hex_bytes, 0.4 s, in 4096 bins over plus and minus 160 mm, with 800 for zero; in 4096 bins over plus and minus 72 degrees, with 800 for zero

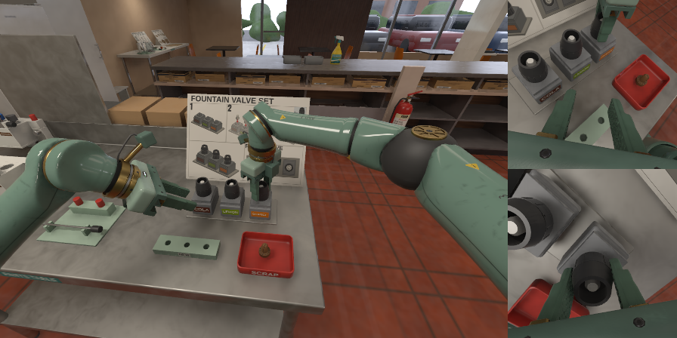R 21 403 439, 1 100 0, 66 0 75, 42. L -151 329 333, 61 70 36, 52 -2 -85, 40. Base. Head -7 36. Camera 485, 0 59 80, 100 0 0

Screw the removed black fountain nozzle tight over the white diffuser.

80080180580580CD50B5A800800800800800800A24800800800800800
